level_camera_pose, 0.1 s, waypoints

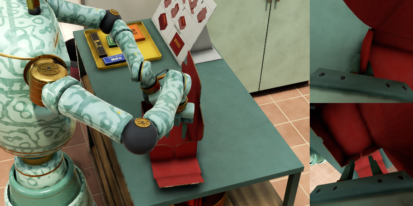R 48 1111 1226, 0 100 6, 99 1 -13, 42. L 26 1202 1454, 44 90 6, 15 -1 -99, 9. Base. Camera 1228, -1 63 78, 100 2 0
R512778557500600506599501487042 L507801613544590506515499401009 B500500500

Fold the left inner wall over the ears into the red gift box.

R513777555499599511593505464033 L504801623545589505514499401000
